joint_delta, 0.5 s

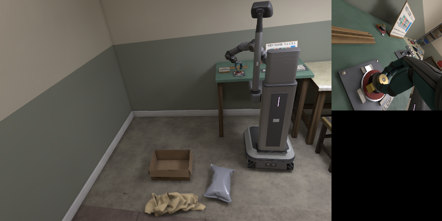R joints -72 36 -24 88 -20 80 126, 377 270 49, 1 -4 -100, 36 -93 4, 20, tips 12 23 104, 20 56 106, 5 55 105. Torso joints 448. Base. Camera -1815 417 948, 81 27 -52, 22 -96 -16

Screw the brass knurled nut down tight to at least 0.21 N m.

R596639476276714733735484t504523492i498487496m500489496
